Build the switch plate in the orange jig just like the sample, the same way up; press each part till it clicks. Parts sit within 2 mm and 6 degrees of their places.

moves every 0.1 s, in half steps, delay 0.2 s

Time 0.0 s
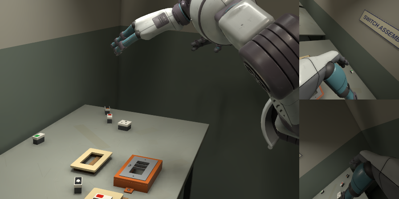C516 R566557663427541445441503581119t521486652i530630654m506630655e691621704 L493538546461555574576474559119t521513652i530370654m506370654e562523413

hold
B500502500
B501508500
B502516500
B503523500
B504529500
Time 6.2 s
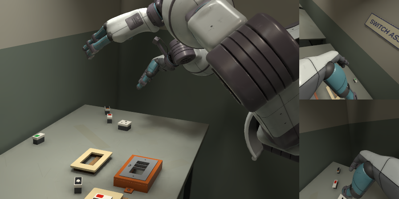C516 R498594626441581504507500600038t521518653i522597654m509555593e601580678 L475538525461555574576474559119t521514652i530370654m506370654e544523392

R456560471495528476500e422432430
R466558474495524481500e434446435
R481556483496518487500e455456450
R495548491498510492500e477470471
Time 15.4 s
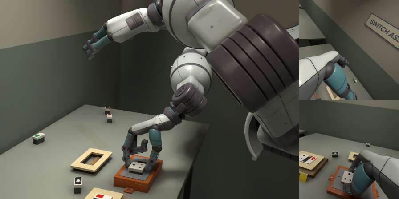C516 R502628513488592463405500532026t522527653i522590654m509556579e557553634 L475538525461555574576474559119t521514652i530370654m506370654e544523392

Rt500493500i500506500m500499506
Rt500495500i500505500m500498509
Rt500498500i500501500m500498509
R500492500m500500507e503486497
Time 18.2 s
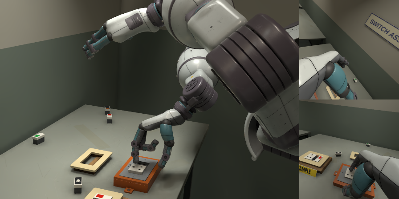C516 R510623509489592462405501531037t521519653i521600655m509554593e558547633 L475538525461555574576473559119t521514652i530370654m506370654e544523392

R470470585512468497500e565496577
R465488597514464498500e568504579
R466498599513462501500e563514569
R469500596513462503500e559516562
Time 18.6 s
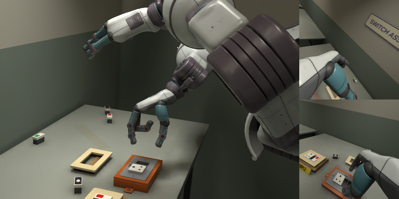C516 R506612524498595469401502511037t521519653i522597654m509554593e570543645 L475538525461555574576474559119t521514652i530370654m506370654e544524392

R469502596515462502500
R469500596515462502500
R469500596514464504500
R469502598514464504500
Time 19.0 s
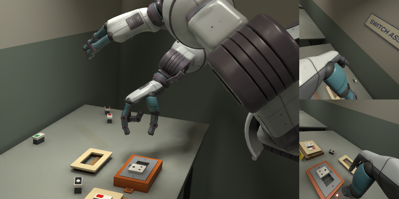C516 R500612545504598479401501484037t521519653i522597654m509554593e582545659 L475538525461555574576474559119t521514652i530370654m506370654e544524392

R471502597514462504500e534530534
R471500595514462506500e531530531
R471500595513462509500e527538528
R471502597513462509500e524542526
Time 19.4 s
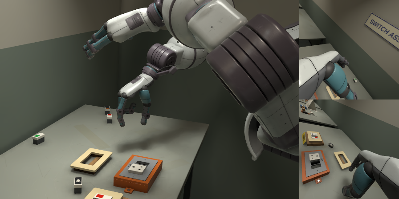C516 R494612566505599489409500458037t521519653i522597654m509554593e591552667 L475538525461555574576474559119t521514652i530370654m506370654e544523392

R471504597513462509500e521542523
R471502597513464509500e516540518
R471504597511464509500e513540515
R471502597509462510500e512536513
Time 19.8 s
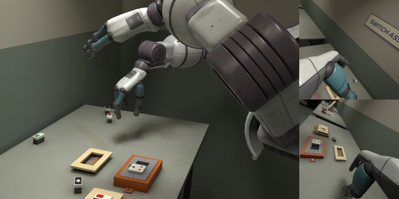C516 R488612586500600498424499435037t521519653i522597654m509554593e596560673 L475538525461555574576474559119t521514652i530370654m506370654e544523392

R473500597510462512500
R474502599510462512500
R474502599510464512500
R472502599508464512500
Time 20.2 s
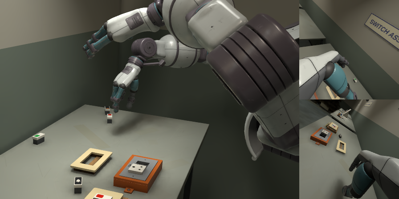C516 R482612604493600503441499419037t521519653i522597654m509554593e599568676 L475538525461555574576474559119t521514652i530370654m506370654e544523392

R471502597508462512500e491524496
R472504599506462513500e483518492
R472502599506462513500e480516489
R474502599504464513500e471516485
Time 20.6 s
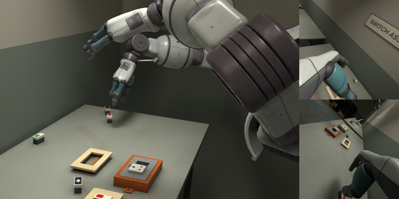C516 R476612627481598504469498405037t521519653i522597654m509554593e598576676 L475538525461555574576474559119t521514652i530370654m506370654e544523392

R474504599504464513500e465510481
R472504599502464514500
R473508595502464514500
R476518584501468512500
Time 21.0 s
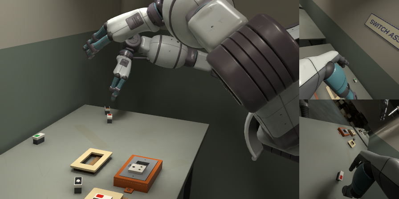C516 R470613648470596498495497400037t521519653i522597654m509554593e593579673 L475538525461555574576474559119t521514652i530370654m506370654e544523392

R478526569502476508500
R485532542503486503500
R492532517504494501500
R499522502
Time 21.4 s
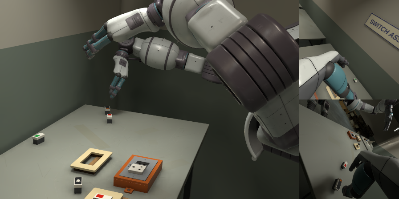C516 R465617664464593490516496401037t521519653i522597654m509554593e581582666 L475538525461555574576474559119t521514652i530370654m506370654e544523392

hold
hold
hold
R495514495
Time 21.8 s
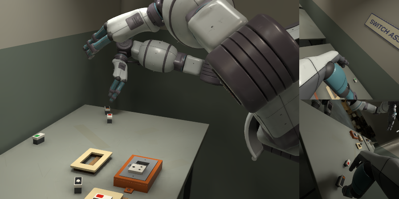C516 R465620666464593491518497402037t521519653i522597654m509554593e579583664 L475538525461555574576474559119t521514652i530370654m506370654e544523392

R488530493e492508492
R485546492e489514491
R486548494e493518491
R493546496
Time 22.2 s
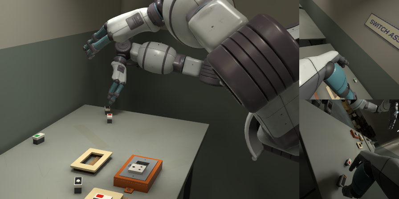C516 R463624664464593491518498402037t521519653i522597654m509554593e578584664 L475538525461555574576474559119t521514652i530370654m506370654e544523392

R495534497
R498518499
R500504500501500502500
hold
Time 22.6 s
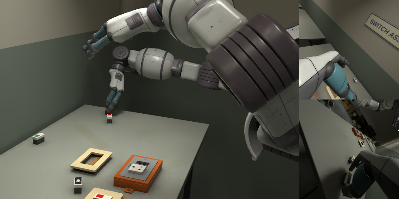C516 R462633664464593491518498402037t521519653i522597654m509554593e577588662 L475538525461555574576474559119t521514652i530370654m506370654e544523392

hold
Rt500501500i500499500
Rt500505500i500495500
hold
Rt500504500i500495500
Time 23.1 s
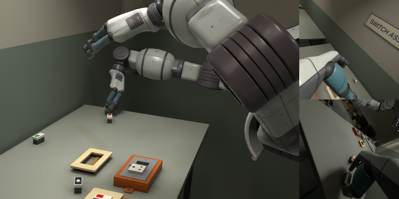C516 R462633664463593492518498402036t521519653i522597654m509554593e578588663 L475538525461555574576474559119t521514652i530370654m506370654e544523392

Rt500504500i500496500
Ri501496500
Rt500503500i500496500
Rt500504500i500496500
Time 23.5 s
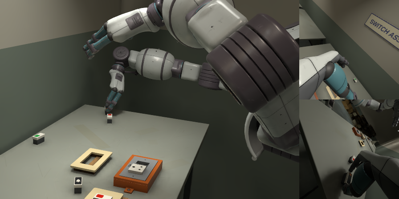C516 R462633664463593491518498402028t521524653i522591654m509554593e577588663 L475538525461555574576474559119t521514652i530370654m506370654e544523392

Rt500501500i499500500
Rt501510498i501490498m500500498
Rt502521495i503479495m500500496
Rt502528492i504472492
Rt502527493m500500496
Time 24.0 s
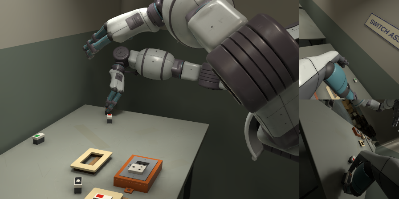C516 R462633664463593491518498402024t521527653i522589655m509554592e577588663 L475538525461555574576474559119t521514652i530370654m506370654e544523392

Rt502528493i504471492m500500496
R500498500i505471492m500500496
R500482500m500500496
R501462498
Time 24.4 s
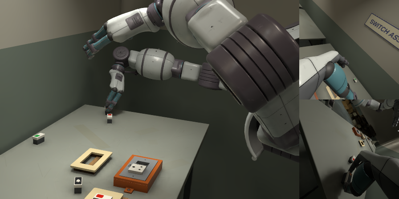C516 R462633664463593491518498402022t521528653i522587654m509554587e577588663 L475538525461555574576474559119t521514652i530370654m506370654e544523392

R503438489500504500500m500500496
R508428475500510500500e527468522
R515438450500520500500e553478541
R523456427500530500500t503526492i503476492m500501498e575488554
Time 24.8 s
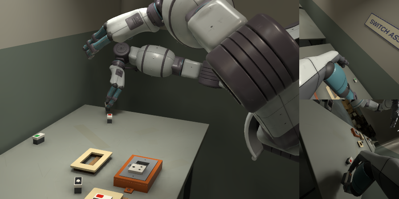C516 R462626663463593492517498401022t521528653i524587655m509554582e578586663 L475538525461555574576474559119t521514652i530370654m506370654e544523392

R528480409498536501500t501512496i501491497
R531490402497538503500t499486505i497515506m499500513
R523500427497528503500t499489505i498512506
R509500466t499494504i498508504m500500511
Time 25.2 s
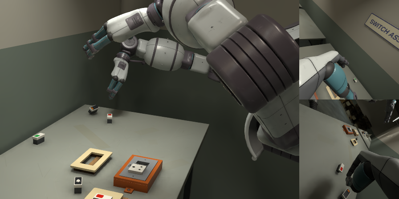C516 R466616650463593500497499400000t522550648i526565649m509555579e591582673 L475538525462555574576473559119t521514652i530370654m506370654e544523392

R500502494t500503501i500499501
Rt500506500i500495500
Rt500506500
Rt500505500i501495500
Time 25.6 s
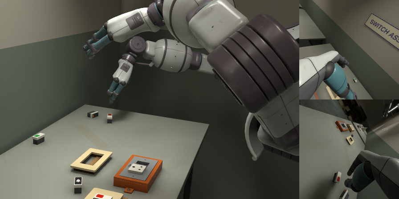C516 R469616640462592504485498401002t521542653i524575655m509554593e598583676 L475538524461555574576474559119t521514652i530370654m506370654e544523392

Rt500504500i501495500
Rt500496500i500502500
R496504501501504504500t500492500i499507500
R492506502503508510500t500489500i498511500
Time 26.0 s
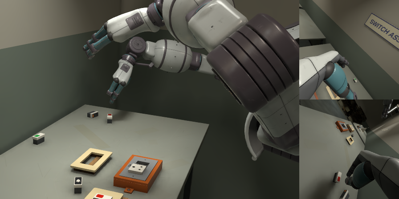C516 R469616640462592504485498401000t521548653i525569655m509554593e598583676 L475538525461555574576474559119t521514652i530370654m506370654e544523392

R488508503502512516500t500488500i498511500
R487508504503514520500t500488500i499511500
R483514505505518524500t500489500i499511500
R479516506508522527500t500489500i499511500
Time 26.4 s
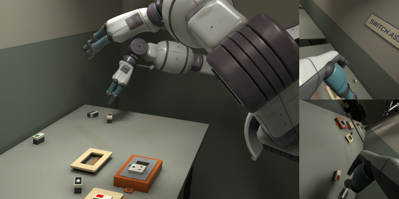C516 R467617641458591506481498402006t521539653i523578655m509554593e600584678 L475538525461555574576474559119t521514652i530370654m506370654e544523392

R476518505508522529500t500489500i499511500e535510515
R477516506509522531500e535504515
R478516504510522528500
R480518503511520526500
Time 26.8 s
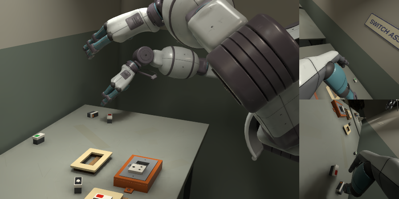C516 R462620643444581519466498406030t521523653i522593655m509554593e607587681 L475538525461555574576474559119t521514652i530370654m506370654e544523392

R480514502511518524500
R484514500510516520500
R488510501509512516500
R492506500505508511500
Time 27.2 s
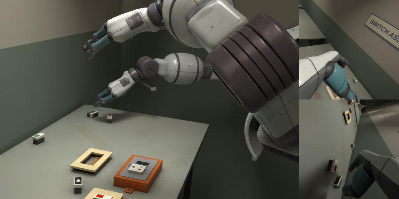C516 R458622644435569532454498411036t521519653i522597655m509554593e611587682 L475538525461555574576474559119t521514652i530370654m506370654e544523392

R494504502
hold
R500500500501500502500
hold
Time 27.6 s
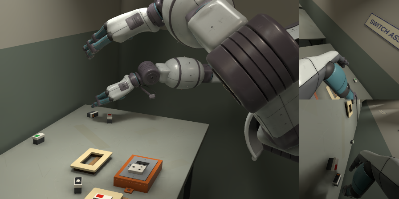C516 R455624645432561540447497415036t521519653i522597655m509554593e611589682 L475538525461555574576474559119t521514652i530370654m506370654e544523392

hold
R491514505
R484532509
R476550511502502499500e481514491
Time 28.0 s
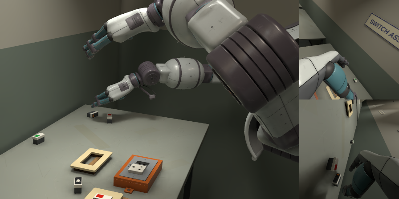C516 R455624645431560541447497415036t521519653i522597655m509554593e611589682 L475538525461555574576474559119t521514652i530370654m506370654e544523392

R476554511
R483546507
R495538504
R500522500
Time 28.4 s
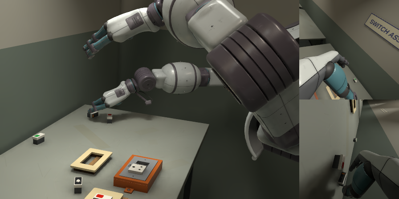C516 R451632647432560542447498416036t521519653i522597655m509554593e608592681 L475538525461555574576474559119t521514652i530370654m506370654e544523392

hold
hold
hold
Rt500503500i500498500
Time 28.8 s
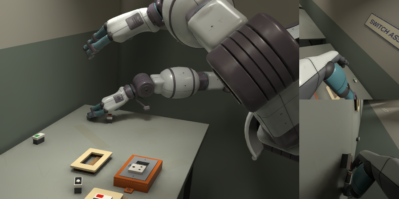C516 R450637647432560542446498416036t521519653i522597655m509554593e607595680 L475538525461555574576474559119t521514652i530370654m506370654e544523392

Rt500506500i500495500
Rt500506500i500494500
Rt500504500i500494500
Rt500504500i501494500
Ri501494500
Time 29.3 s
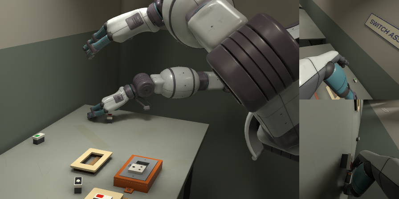C516 R450637647432560542446498416029t521524653i522593655m509554593e607595680 L475538525461555574576474559119t521514652i530370654m506370654e544523392

Rt500499500i500498500
Rt501510498i501489497m500500498
Rt502521495i503479494m500499496
Rt503530492i505472491
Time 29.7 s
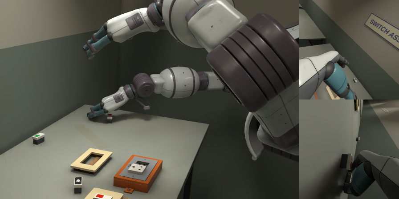C516 R450637647432560542446498416025t521525653i522588655m509554593e607595680 L475538525461555574576474559119t521514652i530370654m506370654e544523392

Rm500500496
Ri504472492m500500496
R500496500t503529492m500500496
R500482500m500500496
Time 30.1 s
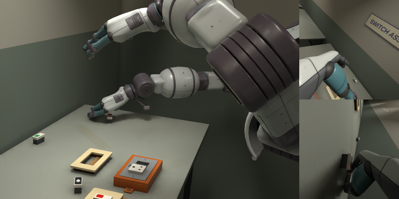C516 R450637647432560542446498416022t521527653i523586654m509553589e607595680 L475538525461555574576474559119t521514652i530370654m506370654e544523392

R500460500
R501436498m500500496
R504420491499504496500e496456501
R511418466493510490500m500501497e484450496
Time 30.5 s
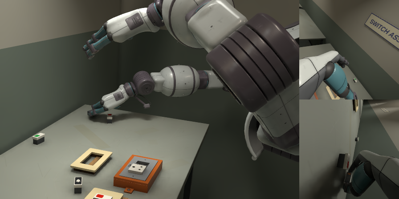C516 R450634647432560542446498416022t521528653i522587654m509554584e607593680 L475538525461555574576474559119t521514652i530370654m506370654e544523392

R521426440489516482500e481450493
R528454422486522479500e471462487
R531478412483526476500m500501498e462472482
R533496410479528477500e461480480
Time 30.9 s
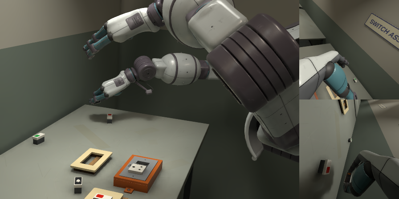C516 R453618641438566543441498419022t521528653i522587654m509554580e605584680 L475538525461555574576474559119t521514652i530370654m506370654e544523392

R531494410479526477500e461478478
R533496412478526479500e461482478
R535498411478526479500e460484476
R534498414476526480500e465488479
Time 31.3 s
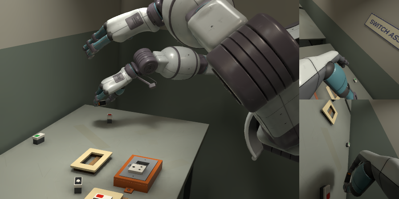C516 R459616625456579543428498430023t521528653i522587654m509555578e597579676 L475538525461555574576474559119t521514652i530370654m506370654e544523392

R532494414474526480500e464488477
R534502414474526482500e464496477
R534496414473526485500e469498480
R536500415473526485500e472502481
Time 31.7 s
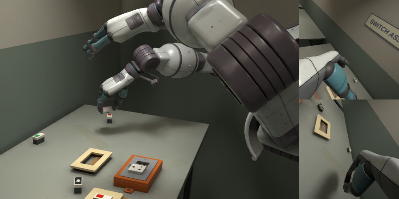C516 R467615606475590535416499445023t521528653i522587655m509555578e590577671 L475538525461555574576474559119t521514652i530370654m506370654e544523392

R536500415471526487500e471504479
R535498417472526489500e474506480
R537500417470526490500e479512485
R537500417470526490500
